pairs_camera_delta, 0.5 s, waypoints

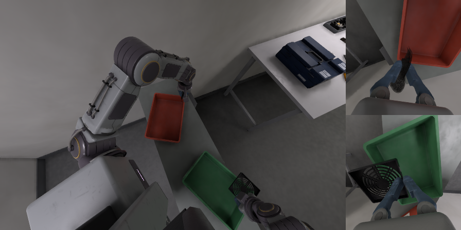R 277 353 481, 0 36 93, -73 63 -25, 0. L 60 -119 665, 0 36 93, -97 -24 9, 2. Base. Camera 736, 0 -36 -93

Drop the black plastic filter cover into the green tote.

R: position x=+1 y=+0 z=+0 grip=-1 | L: position x=+2 y=+0 z=+0 rotation rx=+0.0 ry=+0.1 rz=+0.0 grip=-2 | base forward=-19 left=+6 turn_left=-0.4
